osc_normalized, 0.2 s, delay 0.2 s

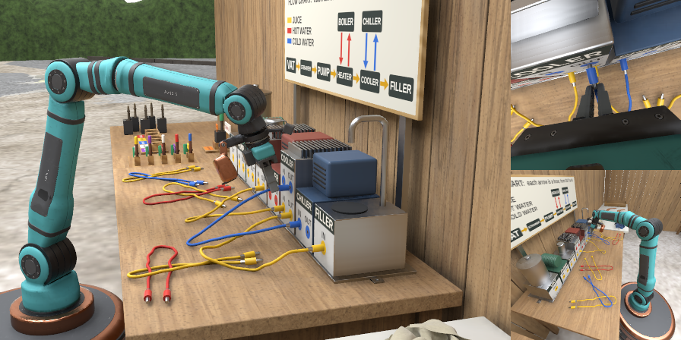R 639 -509 134, 31 -3 -95, -10 -100 0, 8. Base. Camera 144 -1854 536, 31 92 -24, 95 -32 -1

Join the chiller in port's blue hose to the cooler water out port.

[0.029, -0.002, -0.003, 0.001, -0.005, 0.001, 0.99, 0.000, 0.000, 0.000]
